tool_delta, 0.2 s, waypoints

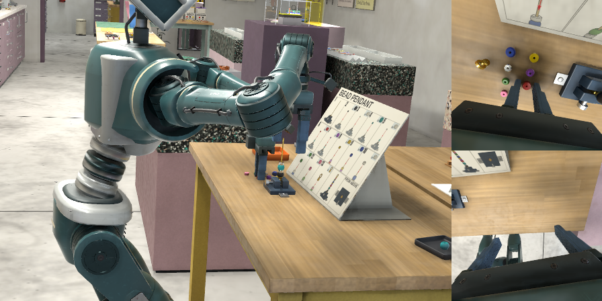R 161 329 1504, 0 100 -1, 36 -1 -93, 110. L 131 519 1912, 0 100 0, 19 0 -98, 25. Base. Camera 1383, 1 23 97, 100 -6 0

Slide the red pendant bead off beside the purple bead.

R500500500 L500500500500500500504 B500500500
